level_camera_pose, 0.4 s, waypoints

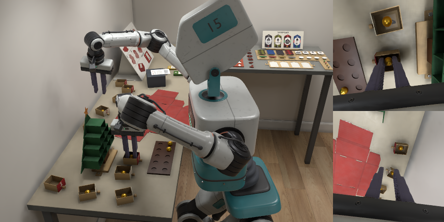R -317 632 1283, -8 96 27, -98 -12 13, 26. L -169 822 1044, 0 100 1, -99 0 14, 21. Base. Camera 1649, -1 50 86, 100 3 0
R421658571492596527402488513026 L458705511500600501401500514021 B500500500

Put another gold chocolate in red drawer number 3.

R421658571491596527402488512026 L458705511501600500401501514028
